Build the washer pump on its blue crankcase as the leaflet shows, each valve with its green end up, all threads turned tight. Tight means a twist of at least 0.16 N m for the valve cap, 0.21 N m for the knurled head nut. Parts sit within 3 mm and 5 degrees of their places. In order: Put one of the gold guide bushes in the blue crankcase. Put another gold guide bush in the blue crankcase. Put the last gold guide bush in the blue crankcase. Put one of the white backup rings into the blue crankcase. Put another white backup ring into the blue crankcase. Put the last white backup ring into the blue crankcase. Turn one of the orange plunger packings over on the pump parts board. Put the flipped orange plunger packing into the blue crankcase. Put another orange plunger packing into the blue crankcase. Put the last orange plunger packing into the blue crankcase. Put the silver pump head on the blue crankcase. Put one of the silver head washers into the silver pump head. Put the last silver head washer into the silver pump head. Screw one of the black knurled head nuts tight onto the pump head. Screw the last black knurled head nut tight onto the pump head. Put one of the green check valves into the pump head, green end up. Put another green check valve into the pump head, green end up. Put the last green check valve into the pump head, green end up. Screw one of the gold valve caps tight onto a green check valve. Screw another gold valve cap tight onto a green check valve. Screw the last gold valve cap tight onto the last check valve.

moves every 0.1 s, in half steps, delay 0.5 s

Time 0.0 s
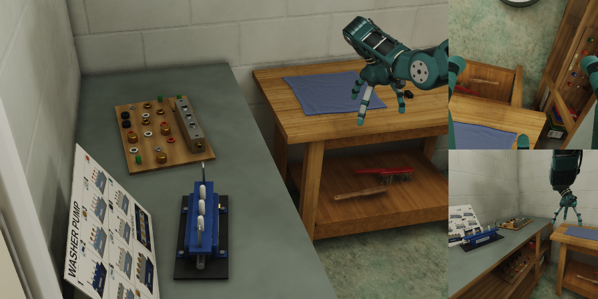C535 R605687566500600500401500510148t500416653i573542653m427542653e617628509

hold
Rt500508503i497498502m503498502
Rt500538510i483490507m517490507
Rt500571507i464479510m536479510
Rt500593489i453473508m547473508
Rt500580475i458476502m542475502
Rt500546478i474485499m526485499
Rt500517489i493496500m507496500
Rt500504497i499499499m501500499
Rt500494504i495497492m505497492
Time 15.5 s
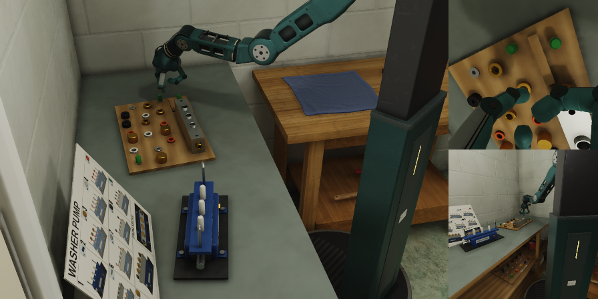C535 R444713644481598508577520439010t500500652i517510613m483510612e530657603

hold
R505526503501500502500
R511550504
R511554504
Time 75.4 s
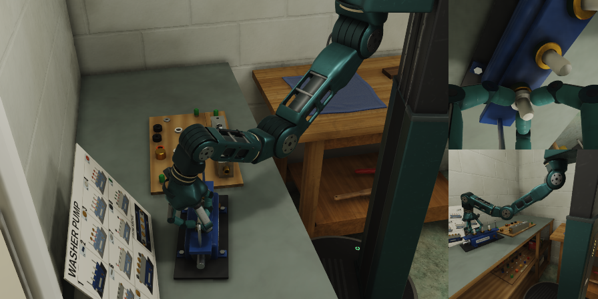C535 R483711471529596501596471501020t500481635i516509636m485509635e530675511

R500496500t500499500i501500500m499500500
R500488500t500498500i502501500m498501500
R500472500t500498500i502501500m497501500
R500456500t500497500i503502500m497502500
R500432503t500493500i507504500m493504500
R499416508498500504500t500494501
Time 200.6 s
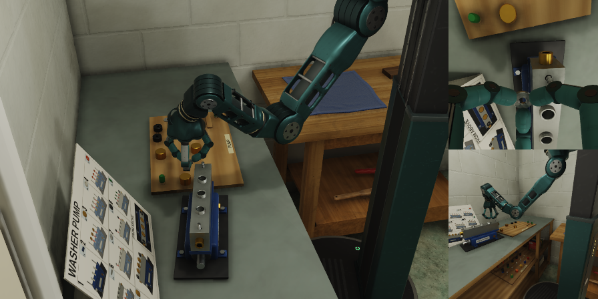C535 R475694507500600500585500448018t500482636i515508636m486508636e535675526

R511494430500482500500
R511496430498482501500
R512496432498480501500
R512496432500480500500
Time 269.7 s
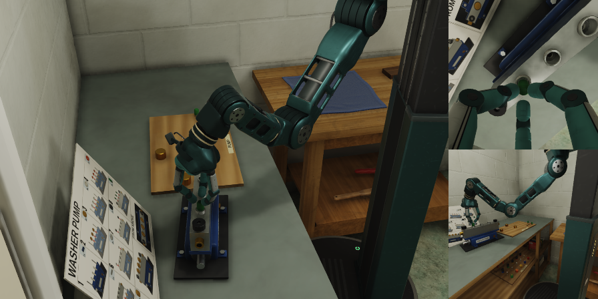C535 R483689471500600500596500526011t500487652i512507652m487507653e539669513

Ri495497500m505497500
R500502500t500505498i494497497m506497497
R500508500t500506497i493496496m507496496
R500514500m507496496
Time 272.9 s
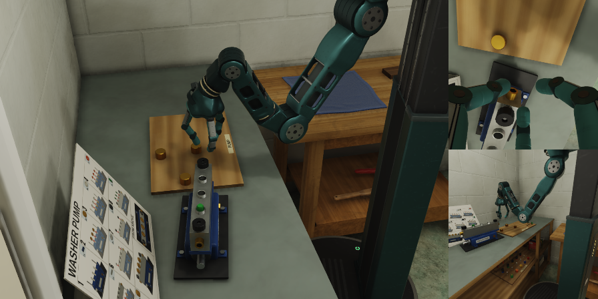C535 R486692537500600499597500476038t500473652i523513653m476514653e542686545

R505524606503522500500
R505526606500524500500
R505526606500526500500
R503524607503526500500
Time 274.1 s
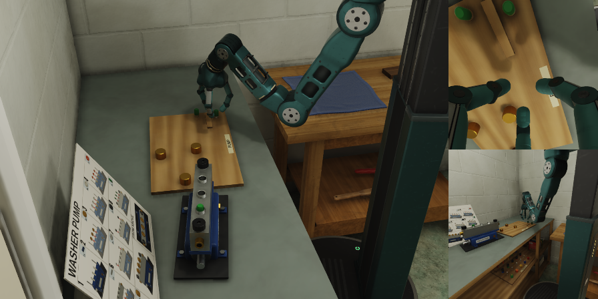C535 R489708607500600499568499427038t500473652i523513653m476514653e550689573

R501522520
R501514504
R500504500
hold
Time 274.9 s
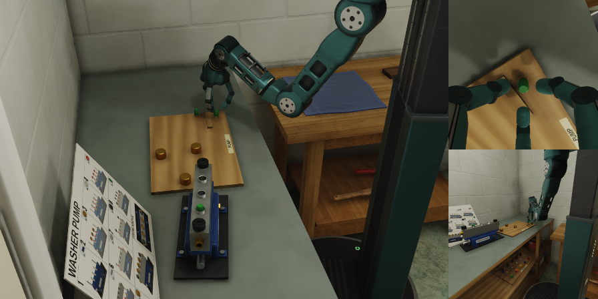C535 R490718628500600500558500419038t500473652i523513653m476514653e550688581

R500528500t500505500i496498500m504498500
R500520500t500505500i496498500m504498500
R500514500t500505500i496498500m505497500
R500506500t500505500i496498500
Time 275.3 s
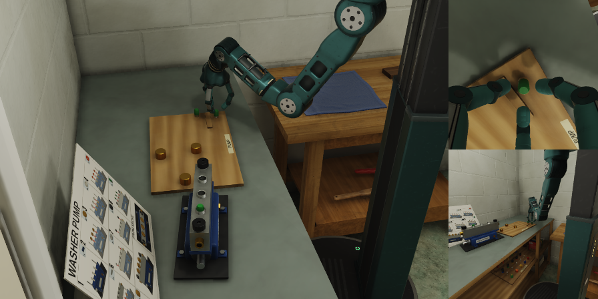C535 R490721628500600500558500419033t500475652i521512652m478512652e551688580

R500502500t500505500i496498500m505497500
Rt500505500i496498500m505497500
Rt500503500i498499500m505497500
Rt500503499i496498498m504498498
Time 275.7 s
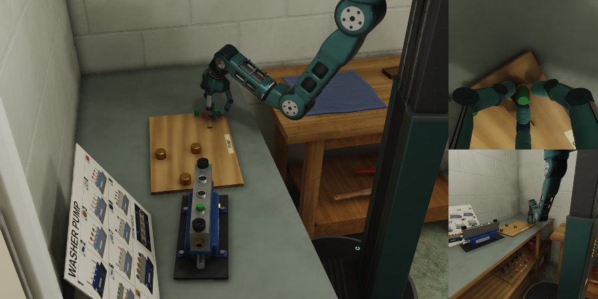C535 R490726628500600500558500419020t500482652i516509652m484509653e553689579

Rt500507496i490494494m510494494
R500502500t500510495i487493493m512493492
Rt500509495
hold
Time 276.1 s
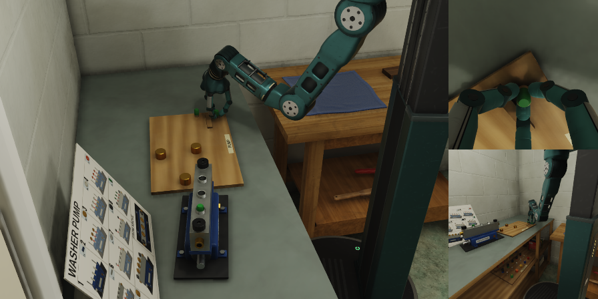C535 R490726628500600500558500419014t500485653i514508653m487508654e553689579

hold
R501486494i488493493
R499470483t500509495m512493493
R498456458500496500500i487492493
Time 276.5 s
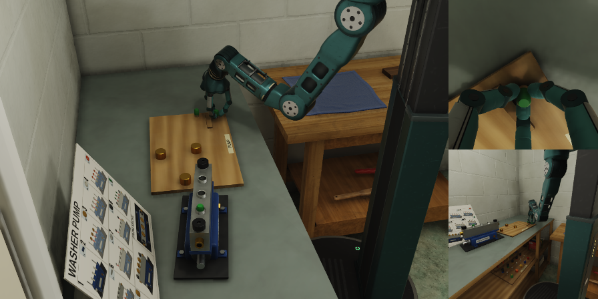C535 R490726628500600500558500419012t500486652i513508652m488507652e553689579

R497450431500490500500t500510495
R495452410500484500500i486492492m513492492
R496458398499478498500t500512495i485491491m515491491
R495466394499474498500t500512494i484490490
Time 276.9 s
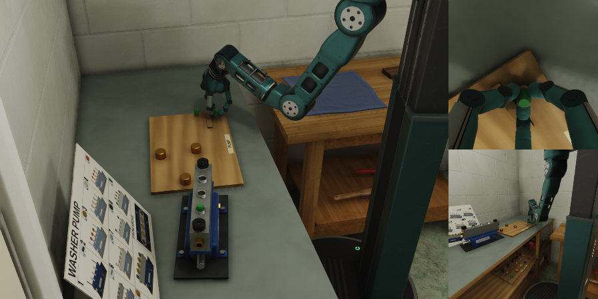C535 R490723627500600500558500419012t500486652i513508652m488507652e552689579

R495468394499472498500
R495470394499472498500i484490491
R494470393497472500500
R494470393497472500500
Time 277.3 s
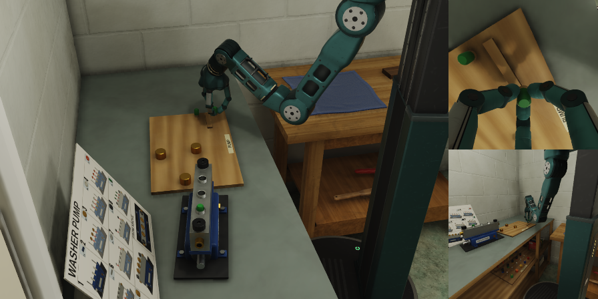C535 R489713609500600501567501426012t500486652i513507652m488507652e552690572

R492468394500472500500
R492468394500474500500
R494468393499474498500
R495470394497476500500
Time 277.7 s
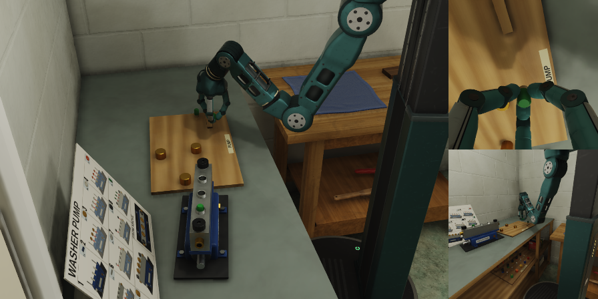C535 R488706585500600500581500441011t500487652i513507652m488507652e552691565

R494470395497476500500
R494468395499476498500
R495468394500476500500
R494470393498476501500
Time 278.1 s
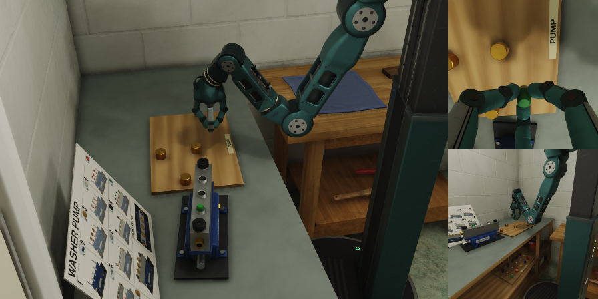C535 R487699562500600501591500459011t500487652i513507652m488507652e548690556

R495470394498476501500
R494468395498476501500
R495468394497476500500
R495470394499476498500
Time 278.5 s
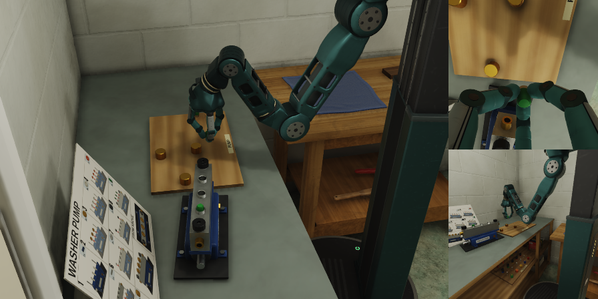C535 R486693539500600501597500476011t500487652i513507652m488507652e543686546

R494474395500476500500
R494484395500476500500
R494498403499478498500
R496518427497482500500
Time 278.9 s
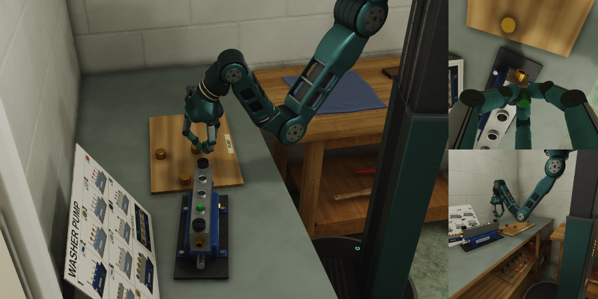C535 R484686515499600500600501494011t500487652i513507652m488507652e538680533

R497532451498488501500
R499534476498494501500
R500526490
R500516500i485490490
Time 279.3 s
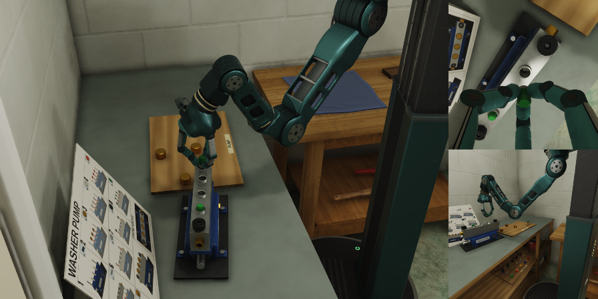C535 R483683491501600501599499514011t500487652i513507652m488507652e536673521

R501506502
hold
hold
R498510501i485490490
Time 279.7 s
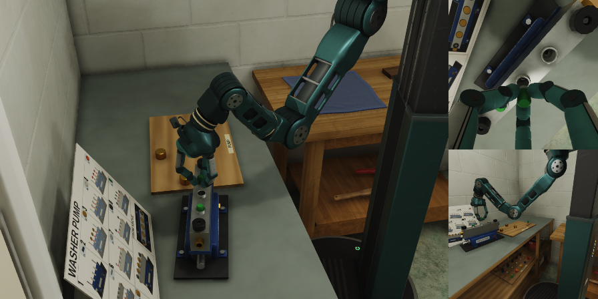C535 R483689486500600500598500518011t500487652i513507652m488507652e539674520

R498518501i485490490
R498520501i485490491
R500516500i485490491
R500514500i485490491
R500510500i485490491
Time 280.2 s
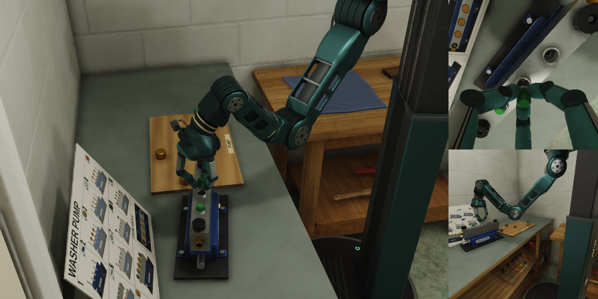C535 R483690486500600500598500518011t500487652i513507652m488507652e540675521

R500508500i485490490
Ri485490491
Ri485490491
Ri485490491
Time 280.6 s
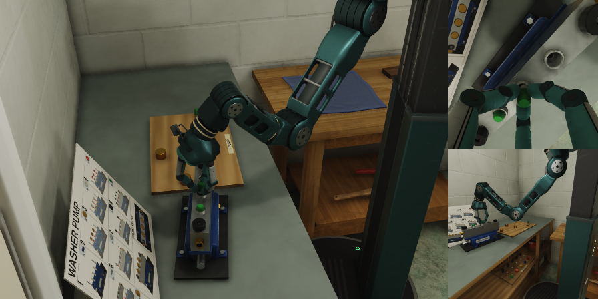C535 R483694486500600500598500518011t500487652i513507652m488507652e541677522

Rt500509496i489492494m512494494
Rt500503499i496497498m504498498
Rt500499500i501500500m499500500
R500502500t500499500m499501500
R500492500t500498500i501501500m499501500
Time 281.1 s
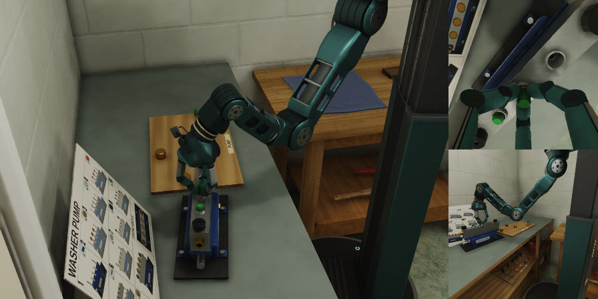C535 R483694486500600500598500518011t500487652i513507652m488507652e541677522

R501472502t500498500i502501500m498501500
R501458502t500498499
R501470502
Rt500499500m498501500
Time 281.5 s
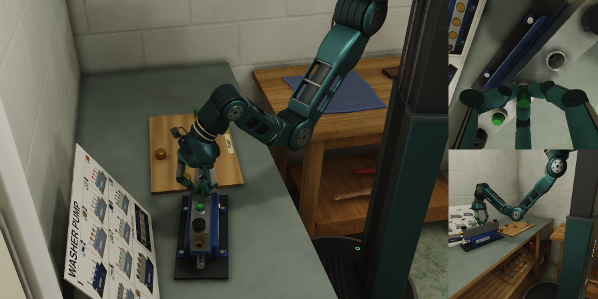C535 R483695486500600500598500518015t500485652i514508652m487508652e541677522

Rt500499501
Rt500499501
Rt500502500i498499500m502499500
Rt500505500i496498500m504498500
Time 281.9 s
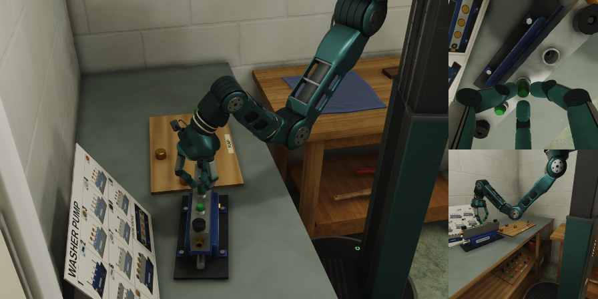C535 R483689486500600500598500518019t500483652i516509652m485509652e539675520

Rt500505500
Rt500505500i496498500m504497500
Rt500505500i496498500m504497500
Rt500505500i496498500m504497500
Rt500505500i496497500m505497500
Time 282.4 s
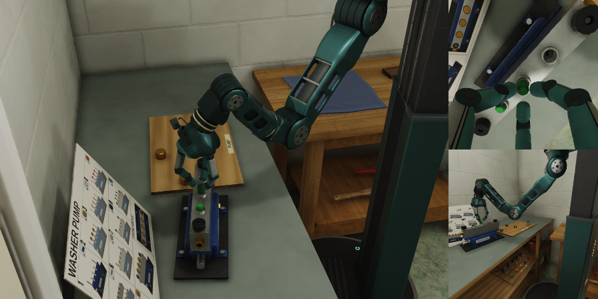C535 R483689486500600500598500518017t500484652i515509652m485508652e539674520

Rt500505500i496497500m505497500
Rt500504500i495497500m505497500
R500506500t500502499i498499499m503498499
R500514500t500506497i494496496m507496496
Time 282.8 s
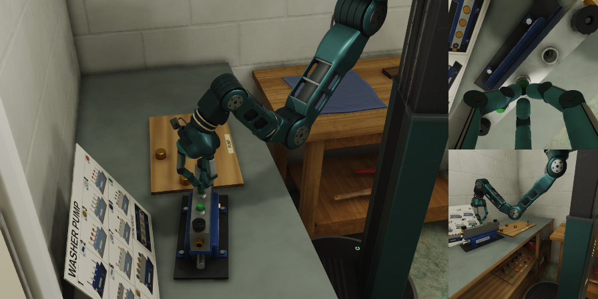C535 R483689486500600500598500518006t500490653i510506653m490506653e539674520

R500520500t500510495i489494493m511493493
R500524500t500508496i491495495m510494494
R500524500
R500520500
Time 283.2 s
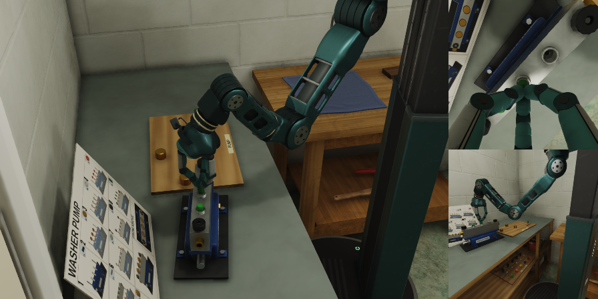C535 R483689486500600500598500518000t500492653i508505653m493504654e539675521

R500518500
hold
hold
R497506500t500505497i494496496m507496495
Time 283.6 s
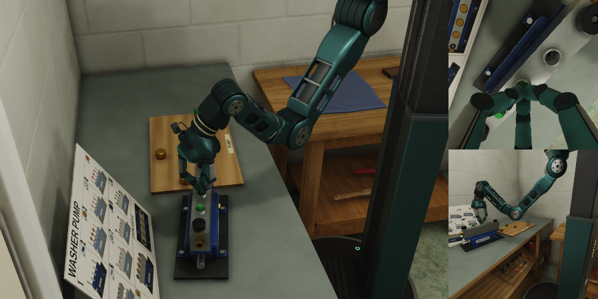C535 R483692486499600499598501518000t500493653i507504653m493504653e540676522

R498494501t500495499i503502499m498501498
R497476505t500483500i513507500m487508499
R498458517500504500500t500481500i516509500m483510500
R498456545500512500500m486508501
R496466575500518500500t500493500
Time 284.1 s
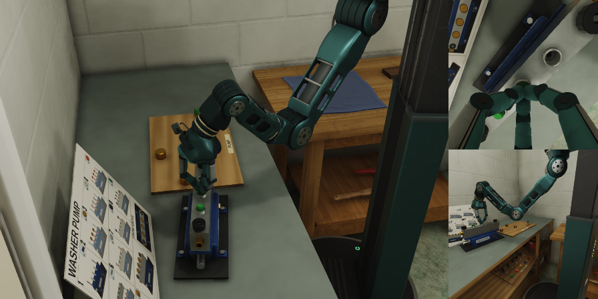C535 R483692486499600499598501518000t500493653i507504653m493504653e540676521

R493486595500524500500
R494506605500526500500
R493518607502528499500
R492522606502528499500
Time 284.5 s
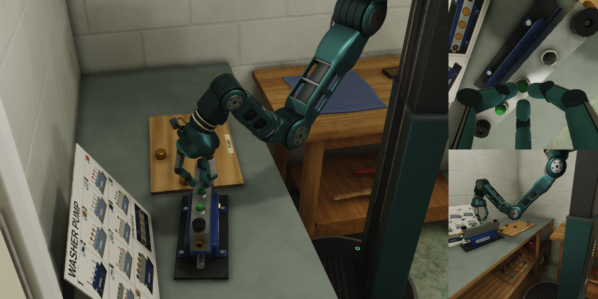C535 R483686489500600500599500515028t500477653i519511652m481511652e537674522

R494524605502526499500
R494526605500526500500
R492526606500526500500
R492526606502526499500
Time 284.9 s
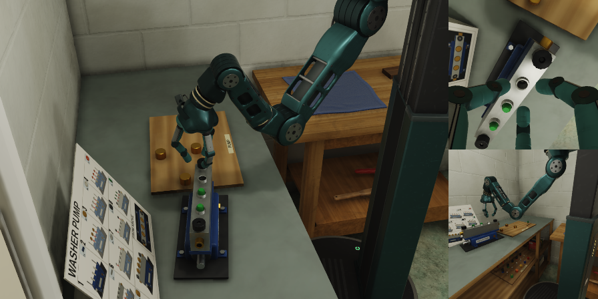C535 R481684509499600499600501497038t500473653i523513652m477513653e536678532

R494524605503526500500
R494524605501528502500
R494524605500528500500
R492526606502526499500
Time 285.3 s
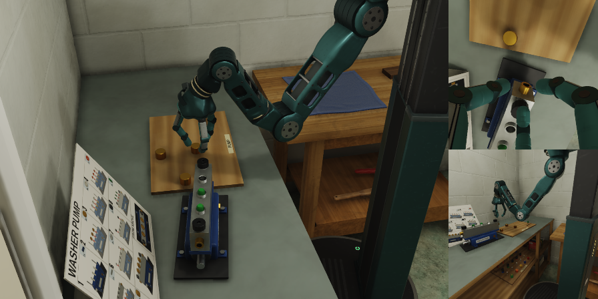C535 R480690532500600499597500477038t500472653i523513652m477513653e538683544

R492526606503526500500
R494524605501526502500
R494524605501526502500
R494524605500526500500
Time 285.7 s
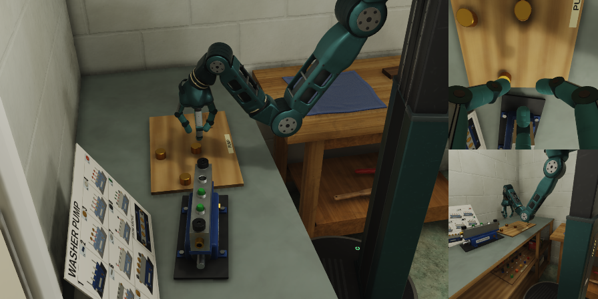C535 R478695556500600499591500458038t500472653i523513652m477513653e540685554

R492524606502528499500
R491524604503528500500
R492524603501526502500
R495526603501526502500
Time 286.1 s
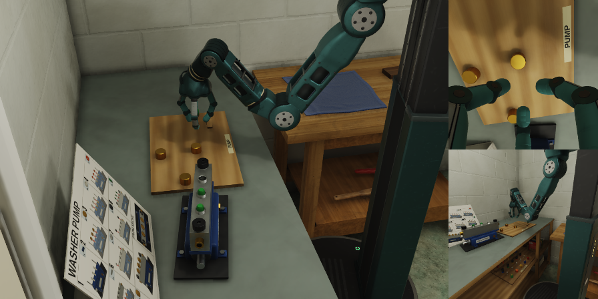C535 R477701579500600499580500441038t500472653i523513652m477513653e541686564

R494526602501526502500
R493530597503524500500
R493530582503520500500
R494530561501516502500
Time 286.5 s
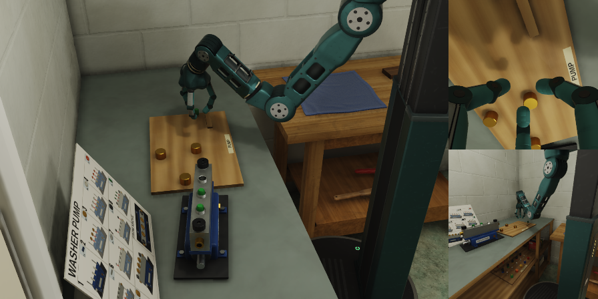C535 R475706602500600499567499425038t500472653i523513652m477513653e539684573

R496526537501510502500
R499520518
R501512507
R500506500500502500500
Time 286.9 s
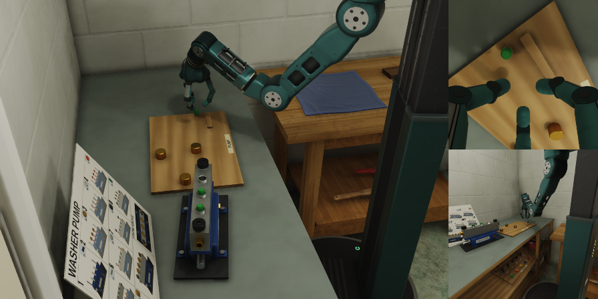C535 R474713623500600500551499414038t500472653i523513652m477513653e537679582

hold
hold
R499512498t500503500i498499500m503498500
R497526500t500505500i496498500m505497500
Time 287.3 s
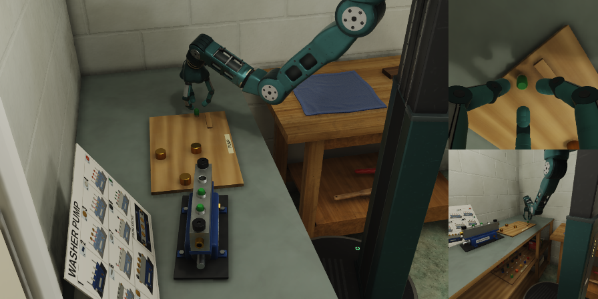C535 R473718631500600500546500411038t500472653i523513652m477513653e537678584

R499532498t500505500
R499530498t500505500i496498500m505497500
R500522500t500505500i496498500m505497500
R500512500t500505500i496498500m505497500
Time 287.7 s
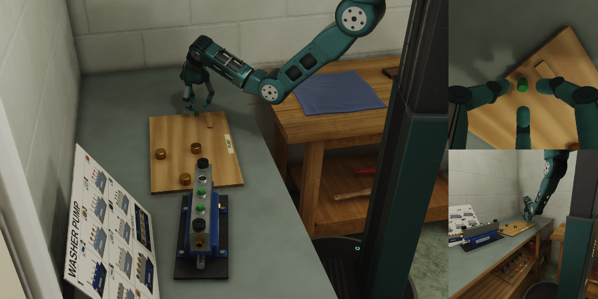C535 R473718631500600500545500411038t500473653i523513652m477513653e537678584

R500506500t500505500i496498500m505497500
Rt500505500i496498500m505497500
Rt500505500i496498500m505497500
R500500500t500503500i496498500m503498499
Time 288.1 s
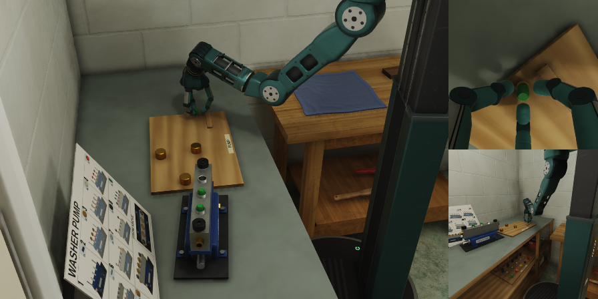C535 R473725631500600500545500411026t500479653i519511652m482510653e538679584

Rt500503498i496498498m505497497
Rt500508495i490494494m511493493
Rt500513493i484491490m517490489
hold
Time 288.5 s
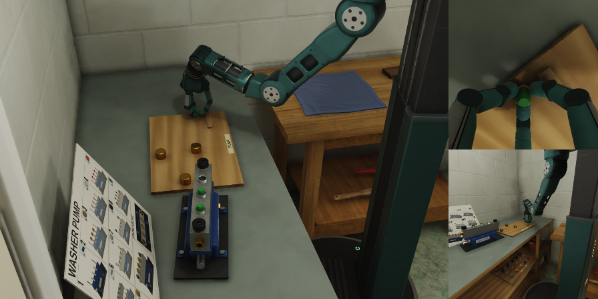C535 R473726631500600500545500411015t500485653i515509653m487507653e538679584

hold
R501490489500496500500
R502480473500494500500
R505470448500488500500
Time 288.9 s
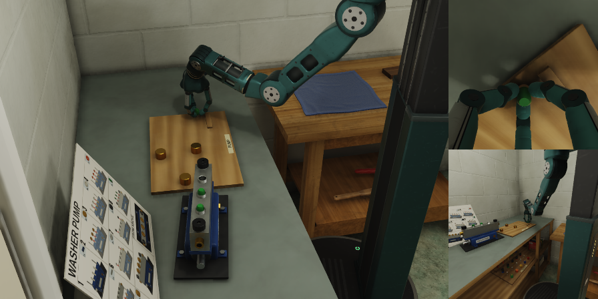C535 R473726631500600500545500411012t500486652i514508652m489506653e538679584

R506464424500482500500
R508464407500480500500
R507464400500478500500
R508464397499476498500
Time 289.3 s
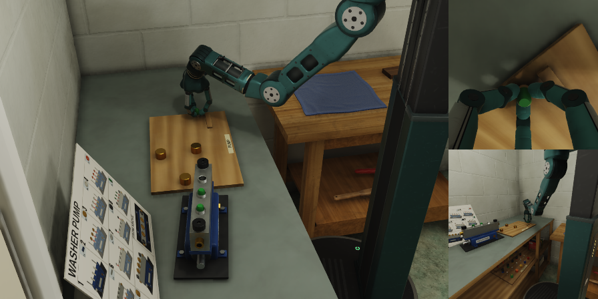C535 R473725629500600500547500412011t500486652i514508652m489506652e538680582

R508466397499476498500
R508466397499478498500
R508464397499478498500
R508464397499476498500
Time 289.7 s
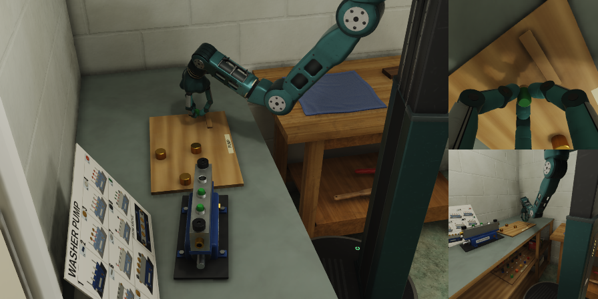C535 R474717612499600500558501419011t500486652i514508652m489506652e542685574

R508466397499476498500
R508466397500476500500
R508466397500478500500
R508466397499478498500
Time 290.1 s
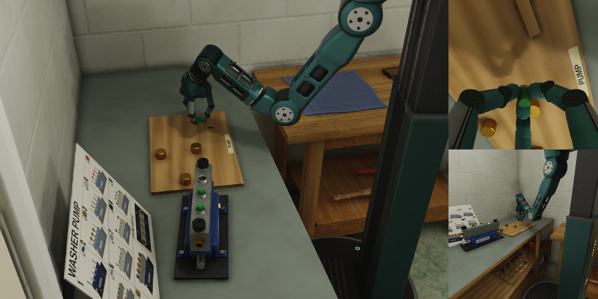C535 R476709589500600500571501430011t500486652i514508652m489506652e543687565

R508464397497476500500
R506464398497476500500
R507466400499478498500
R509466399500478500500
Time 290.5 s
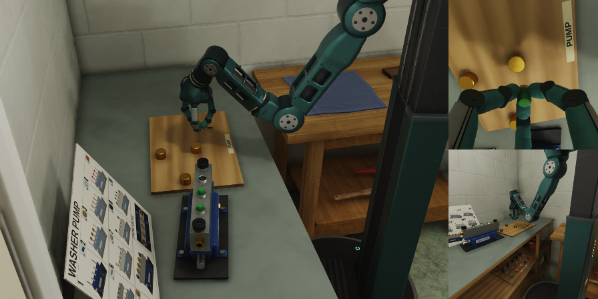C535 R478702567499600501583501444011t500486652i514508652m489506652e543687556

R508466397498476501500
R508466397497476502500
R509468399498478501500
R509476401500478500500
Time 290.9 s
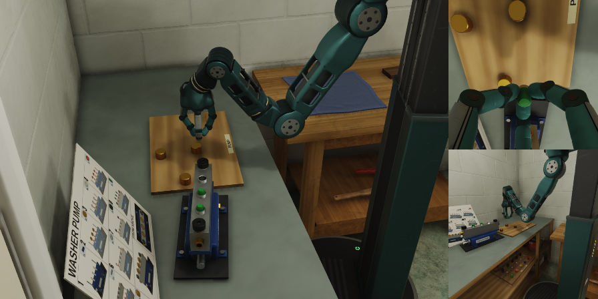C535 R480694544500600500591500459011t500486652i514508652m489506652e539684546

R507486405499478498500
R505502422499482498500
R502518445499488498500
R502526470499494498500
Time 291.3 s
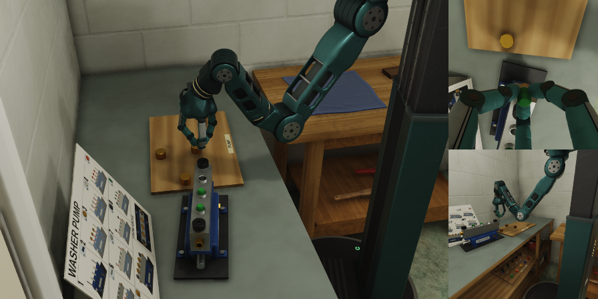C535 R481687522499600500597501476011t500486652i514508652m489506652e537680534

R501524489500498500500
R500514497
hold
Rt500510495i486492492m513493492
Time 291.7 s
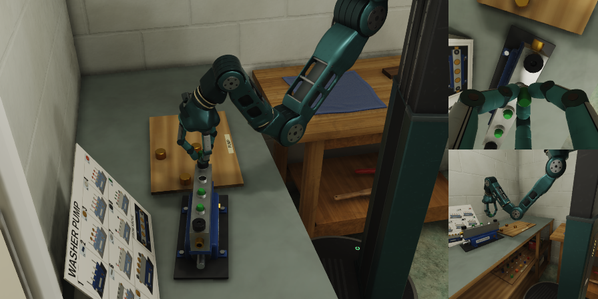C535 R483685503500600500600500490011t500486652i514508652m489506652e538677526

Rt500508496i489493493m510494494
R501502502
R500508500
R499516498
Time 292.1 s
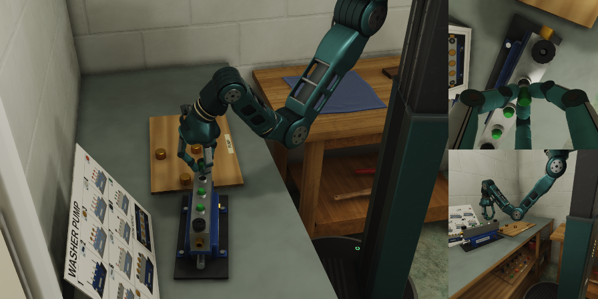C535 R483689500500600500600500492011t500487652i514508652m489506652e539678526

R499518498
R500516500
R500512500
R500510500
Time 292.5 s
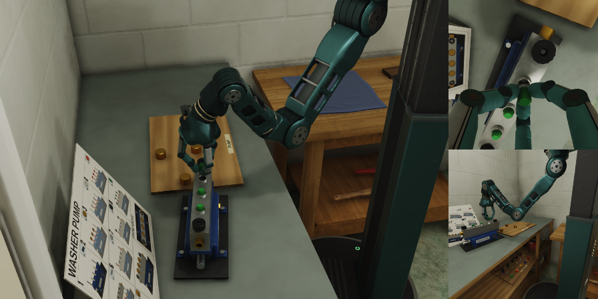C535 R483690500500600500600500492012t500486652i514508652m489506652e540678526

hold
hold
R500502500
hold
